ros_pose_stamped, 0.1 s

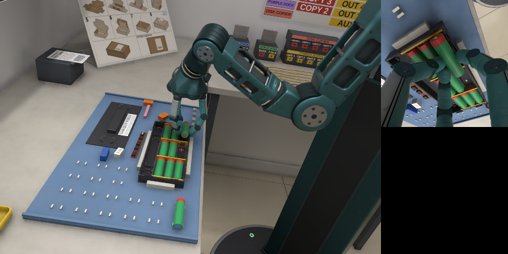R 326 -293 870, 8 9 -99, 21 97 11, 13, tips 0 -8 152, 23 13 155, -8 5 154. Base. Camera 769 194 1296, -59 -60 -54, -77 62 14
pose: {position: {x: 0.3256, y: -0.2933, z: 0.8701}, orientation: {x: 0.107, y: 0.992, z: 0.051, w: 0.037}}
gripper: {position: 0.0126}
thumb: {thumb_x: 0.0000, thumb_y: -0.0078, thumb_z: 0.1518}
index: {index_x: 0.0229, index_y: 0.0132, index_z: 0.1554}
middle: {middle_x: -0.0084, middle_y: 0.0049, middle_z: 0.1535}
base: {forward: 0.0000, left: 0.0000, turn_left: 0.000}

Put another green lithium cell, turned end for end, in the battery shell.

pose: {position: {x: 0.3257, y: -0.2932, z: 0.8702}, orientation: {x: 0.108, y: 0.992, z: 0.051, w: 0.037}}
gripper: {position: 0.0272}
thumb: {thumb_x: 0.0000, thumb_y: -0.0168, thumb_z: 0.1513}
index: {index_x: 0.0319, index_y: 0.0182, index_z: 0.1554}
middle: {middle_x: -0.0144, middle_y: 0.0078, middle_z: 0.1535}
base: {forward: 0.0001, left: 0.0000, turn_left: 0.000}
